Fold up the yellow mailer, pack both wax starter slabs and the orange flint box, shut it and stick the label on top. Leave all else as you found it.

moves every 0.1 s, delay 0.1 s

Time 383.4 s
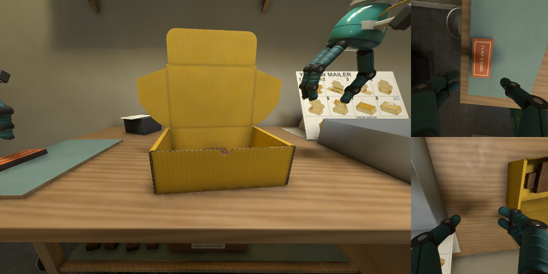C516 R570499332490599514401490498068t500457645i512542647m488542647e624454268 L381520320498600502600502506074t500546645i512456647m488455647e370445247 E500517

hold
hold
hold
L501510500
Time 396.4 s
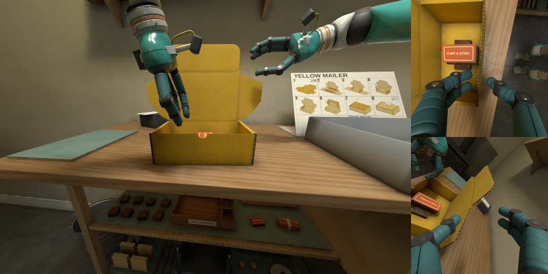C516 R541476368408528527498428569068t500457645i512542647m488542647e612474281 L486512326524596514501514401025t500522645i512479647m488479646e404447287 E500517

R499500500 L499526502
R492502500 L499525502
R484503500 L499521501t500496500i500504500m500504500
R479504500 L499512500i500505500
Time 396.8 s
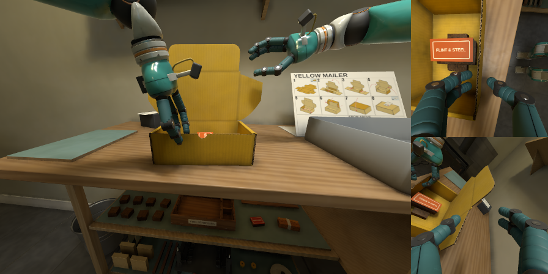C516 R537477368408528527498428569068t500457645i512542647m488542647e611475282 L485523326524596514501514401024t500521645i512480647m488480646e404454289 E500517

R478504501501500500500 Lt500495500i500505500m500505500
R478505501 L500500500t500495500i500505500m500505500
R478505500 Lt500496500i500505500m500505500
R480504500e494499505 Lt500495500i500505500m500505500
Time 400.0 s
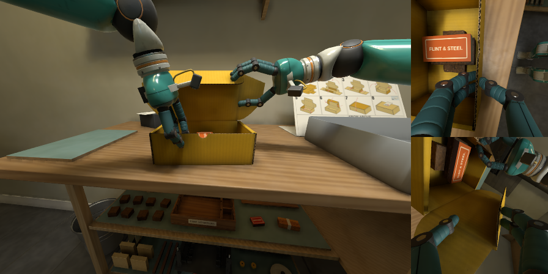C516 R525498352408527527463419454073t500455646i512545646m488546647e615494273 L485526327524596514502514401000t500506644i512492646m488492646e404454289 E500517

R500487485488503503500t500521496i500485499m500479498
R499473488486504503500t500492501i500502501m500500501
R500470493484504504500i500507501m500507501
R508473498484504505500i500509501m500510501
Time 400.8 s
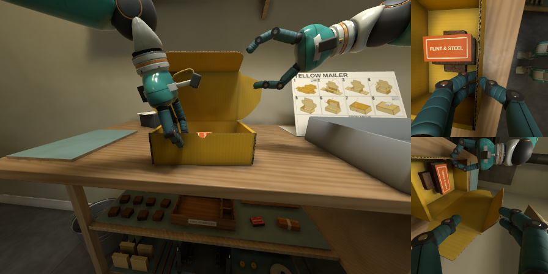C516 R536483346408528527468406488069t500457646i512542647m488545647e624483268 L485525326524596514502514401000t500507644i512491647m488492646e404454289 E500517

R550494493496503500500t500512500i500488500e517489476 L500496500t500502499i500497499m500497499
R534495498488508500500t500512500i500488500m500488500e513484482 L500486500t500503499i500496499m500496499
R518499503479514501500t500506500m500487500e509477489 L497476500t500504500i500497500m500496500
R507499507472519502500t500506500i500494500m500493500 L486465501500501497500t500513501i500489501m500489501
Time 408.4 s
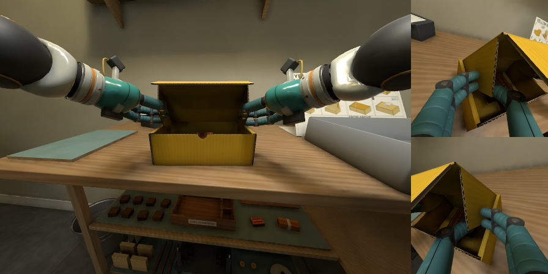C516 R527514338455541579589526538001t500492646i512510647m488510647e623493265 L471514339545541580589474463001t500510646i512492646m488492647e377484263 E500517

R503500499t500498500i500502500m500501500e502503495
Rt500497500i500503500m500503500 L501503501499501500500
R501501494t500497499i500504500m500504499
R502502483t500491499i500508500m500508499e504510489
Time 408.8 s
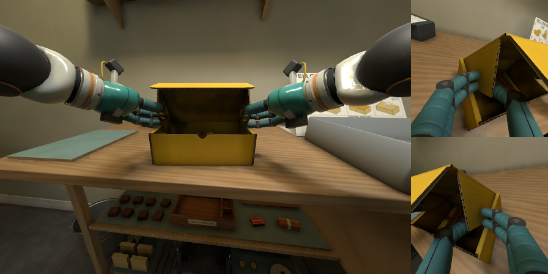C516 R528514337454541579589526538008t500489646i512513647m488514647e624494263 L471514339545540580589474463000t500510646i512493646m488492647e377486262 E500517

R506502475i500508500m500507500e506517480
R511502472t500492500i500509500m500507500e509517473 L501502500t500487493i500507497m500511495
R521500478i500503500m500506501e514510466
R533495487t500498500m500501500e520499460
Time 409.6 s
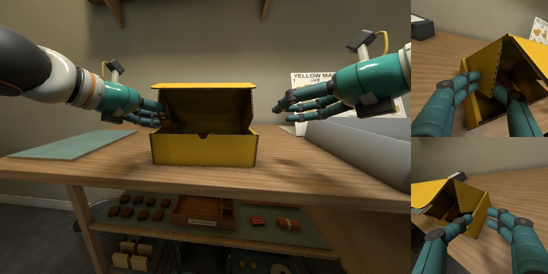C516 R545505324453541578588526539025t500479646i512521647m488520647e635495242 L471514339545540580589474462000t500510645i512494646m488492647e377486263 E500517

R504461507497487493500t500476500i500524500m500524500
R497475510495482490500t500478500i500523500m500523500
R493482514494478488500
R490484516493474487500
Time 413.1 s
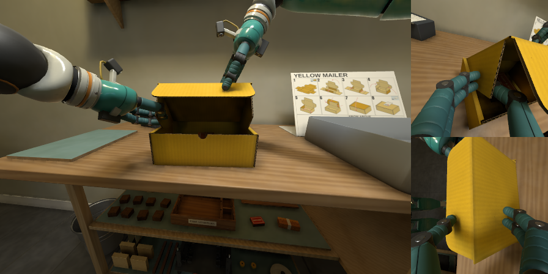C516 R512498339458590486504517598084t500449646i512550647m488550647e586468296 L470514339545541579589474462004t500513646i512492646m488490647e376487261 E500517

Rt500500499 L496502481t500503499i500495500m500496499e494511486
L494502475t500503499i500495500m500496499e492514481
R500502500 L490502475t500502500e490515476
R500507503500500498500 L479500482t500501500e486505469
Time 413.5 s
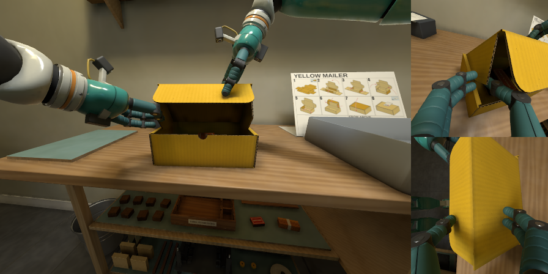C516 R512499339459590486504518598085t500448645i512550647m488550647e587468296 L468514331546541579589474462014t500517645i512487646m488486646e373492253 E500517

R500514507501499497500 L469496491t500499500e482492465
R499518507503499496500 L466488496e482481467
R500521506504499495500t500502501 L469480498e485476472
R500520504508500496500t500504501 L477468499e489468481
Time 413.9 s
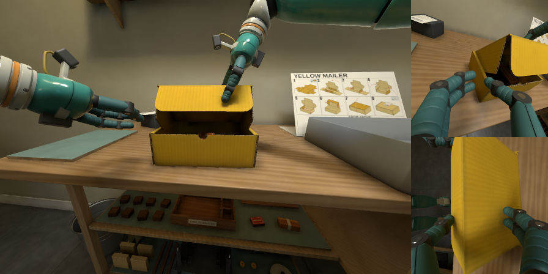C516 R512504341463592488504514599088t500446645i512550647m488552646e585469297 L455511327545541579589474462014t500517645i512485646m488485646e365485239 E500517

R500520500512501497500t500505501m500497500 L483462500
R501519495515501499500t500507501 L489466501
R501517491515500499500t500504501m500498501 L493474501
R501515489512500499500t500501500m500499500 L497486501
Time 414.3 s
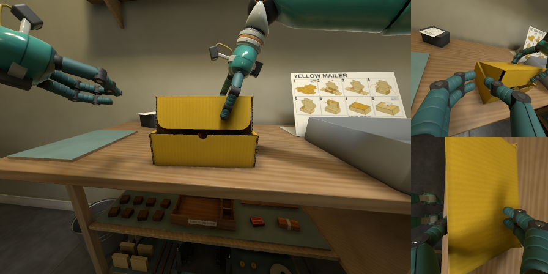C516 R512510340466594504504498600089t500445645i512550647m488552646e590472295 L449498327545540579589474462014t500516645i512485646m488485646e363472235 E500517

R502512488507501498500t500498499i500501500m500499500
R504509489499501498500t500497499i500503500m500499500
R505508490491500498500t500495500i500504500m500498501
R505509493485500498500t500494500i500504500m500498501
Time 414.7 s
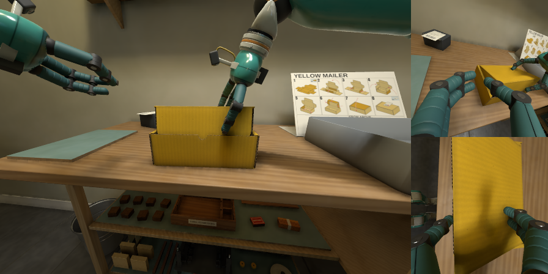C516 R513514336468593515504486599094t500445645i512552647m488560645e596474292 L448494327545540579589474462014t500516645i512485646m488485646e363468235 E500517

R503507496482501499500t500496500i500505500m500497502
R501505499483501500500t500499501m500494503e487499506
R500503499486500501500m500493503
Rt500501501m500491503
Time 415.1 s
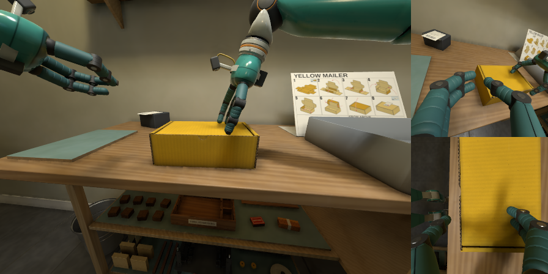C516 R514516334469595495504506600104t500439645i512557647m488564645e591474294 L448494327545540579589474462014t500516645i512485646m488485646e363468235 E500517

R501504498495500500500t500501500m500489503
R506495498m500487503
R512481496m500485503
R516464494m500491501 L500499500
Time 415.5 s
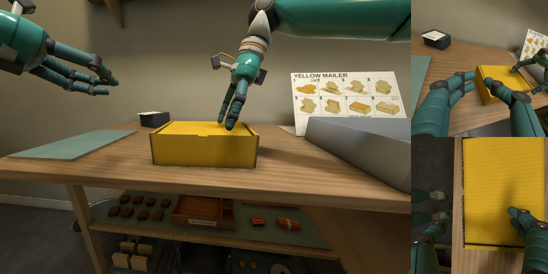C516 R515513333469594489504513599100t500441646i512558647m488557647e592472294 L448494327545540579589474462014t500516645i512485646m488485646e363468234 E500517

R519456493m500501499
R517461494m500505499
R513471496
R507484499m500503499
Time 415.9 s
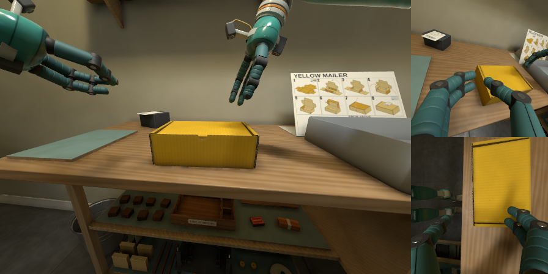C516 R522498331468594489504513599099t500440646i512558647m488555647e595466293 L448494327545540579589474462014t500516645i512485646m488485646e362468235 E500517

hold
R500500500
Rm500501500
hold
hold
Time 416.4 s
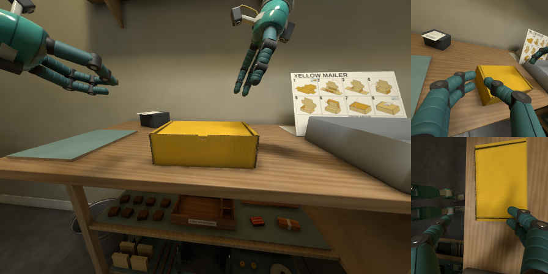C516 R524494331468594488504514599100t500441645i512558647m488558646e596464292 L448494327545540579589474462014t500516645i512485646m488485646e362468234 E500517

L499500500
hold
hold
hold
L488500504501502505500t500508500i500492500m500492500
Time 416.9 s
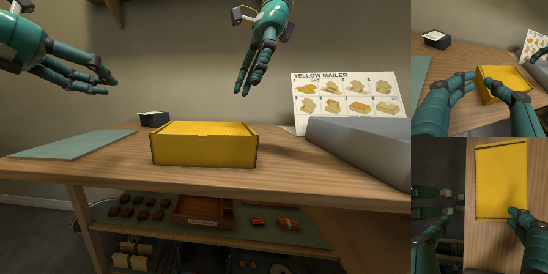C516 R524494331468594488504514599100t500441645i512558647m488558646e596464292 L448494327545540579589474462014t500516645i512485646m488485646e362467234 E500517

L475499509503503510500
L461497513504505514500
L452497515505507518500e519424485
L446497514507508523500
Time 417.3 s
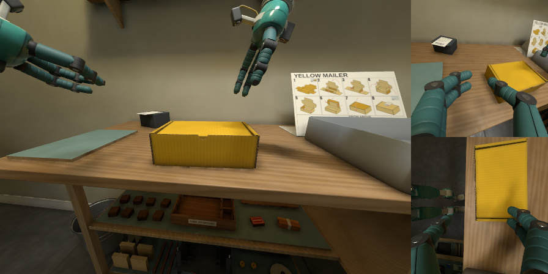C516 R524494331468594488504514599100t500441645i512558647m488558646e596464292 L435493331543544579589490456029t500524645i512478646m488477646e364452229 E500517

L440495510508509525500
L438497501508510528500
L439496493509510530500e518468485
L439495492509510530500e514477486
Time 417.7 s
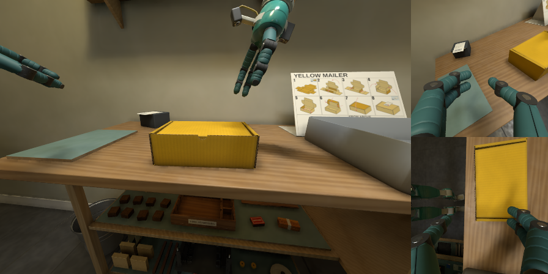C516 R524494331468594488504514599100t500441645i512558647m488558646e596464292 L405491332535551579575535444030t500524645i512478646m488477646e375425222 E500517

L438494494509510531500e510485490
L438497498508510530500e505494496
L438496502508510528500e502498502
L437497503508510528500e499502506
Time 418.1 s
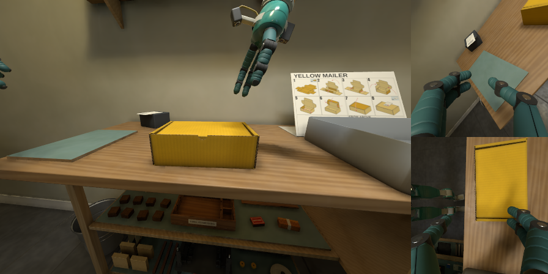C516 R524494331468594488504514599100t500441645i512558647m488558646e596464292 L381489331525554581547566441030t500524645i512478646m488477646e378421219 E500517

L439496504509509528500e496505507
L443497504508508526500e494509508
L448497504507508523500e494511509
L460498503505506517500e494511507
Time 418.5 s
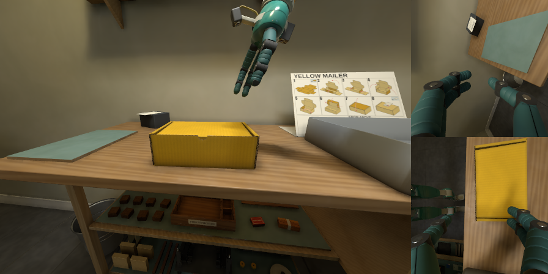C516 R524494331468594488504514599100t500441645i512558647m488558646e596464292 L356488332516552584508584446030t500524645i512478646m488477646e376423222 E500517

L473498502504504512500e495508505
L486499501503502507500e498504502
Le500501501
L500500500500499500500
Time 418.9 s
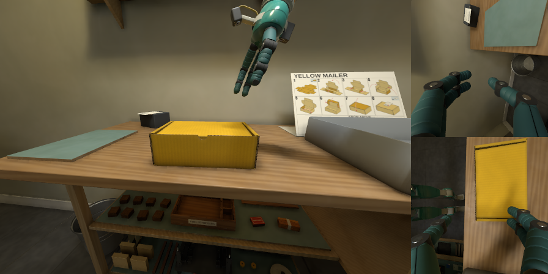C516 R524494331468594488504514599100t500441645i512558647m488558646e596464292 L345487332513550586492587451030t500524645i512478646m488477646e374426225 E500517

hold
B501500499
B505500492
B514498477
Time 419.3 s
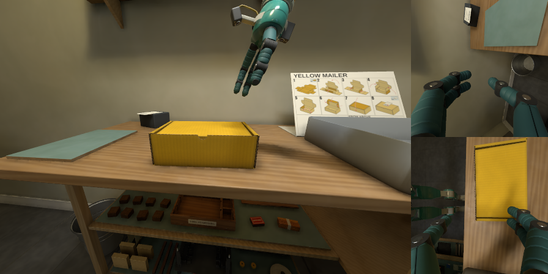C516 R524494331468594488504514599100t500441645i512558647m488558646e596464292 L345487332513550586492587451030t500524645i512478646m488477646e374426225 E500517

B525496460
B534494446
B539492437
L501501502 B541492433
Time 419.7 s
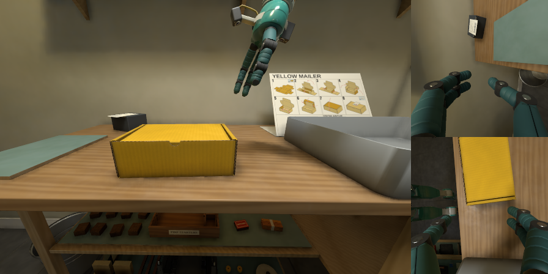C516 R524494331469594488504514599100t500441645i512558647m488558646e594464292 L345487332513550586493587451030t500524645i512478646m488477646e374426220 E500517

B540492434
B536493441
B529495452
B520497467
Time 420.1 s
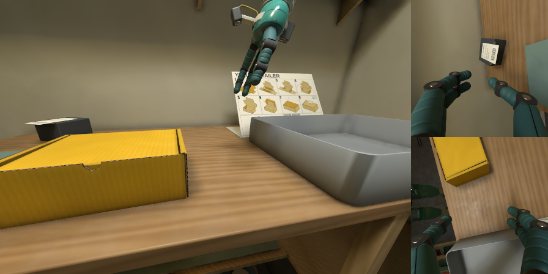C516 R524494331468594488504514599100t500441645i512558647m488558646e594463292 L346487333513550586493586450030t500524645i512478646m488477646e374426221 E500517

B509498485
hold
hold
hold
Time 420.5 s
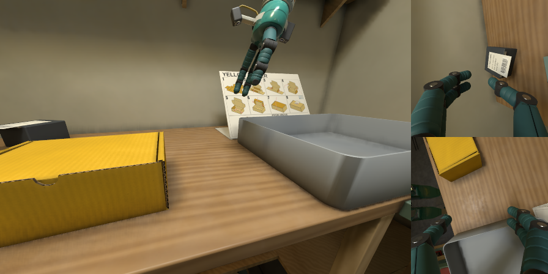C516 R524494331468594488504514599100t500441645i512558647m488558646e596464292 L345487332512550586493587450030t500524645i512478646m488477646e374426225 E500517

hold
hold
hold
L500499499
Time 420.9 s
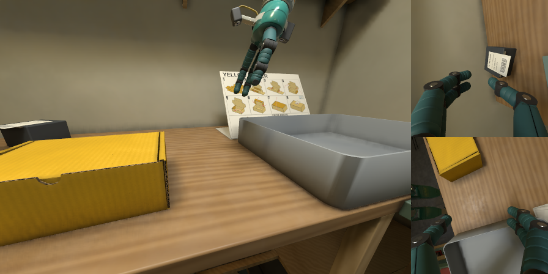C516 R524494331468594488504514599100t500441645i512558647m488558646e596464292 L346487332512550586493587450030t500524645i512478646m488477646e374426225 E500517

hold
hold
L499514503
L498530505500501500500
L496544506500502500500
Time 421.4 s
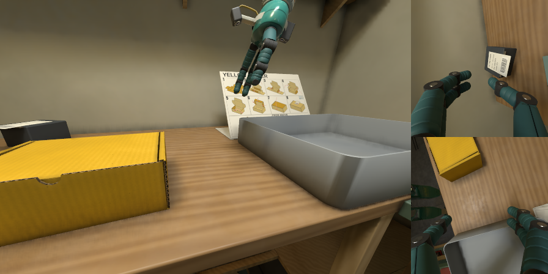C516 R524494331468594488504514599100t500441645i512558647m488558646e596464292 L345488333513550586492587451030t500524645i512477646m488477646e373427225 E500517

L496549508
L497544507500501500500
L498533506
L498518503
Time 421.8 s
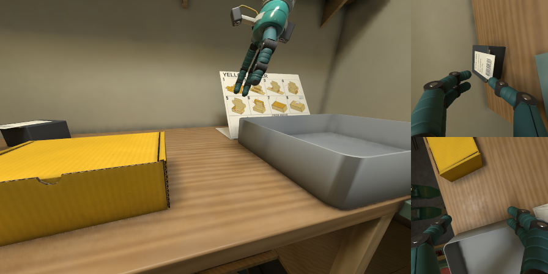C516 R524494331468594488504514599100t500441645i512558647m488558646e596464292 L344508336515550585491586451030t500524645i512478646m488477646e366444227 E500517

hold
hold
hold
hold
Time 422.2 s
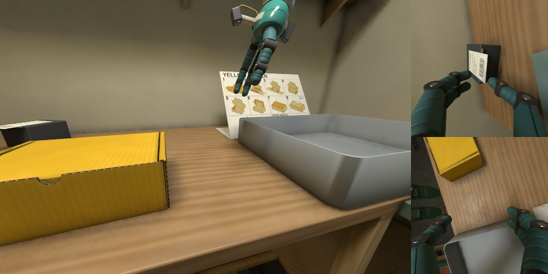C516 R524494331468594488504514599100t500441645i512558647m488558646e596464292 L344513336515550585491586451030t500524645i512478646m488477646e364449227 E500517

hold
L502505504500501500500
L502510507
L502513509
L503512511
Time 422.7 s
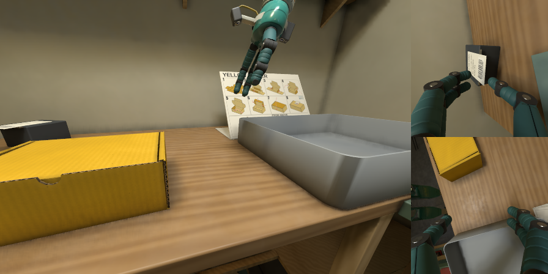C516 R524494331468594488504514599100t500441645i512558647m488558646e596464292 L344515338516550585491586450030t500524645i512478646m488477646e363453227 E500517

L505511514
L504511515
L504511516
L503508513
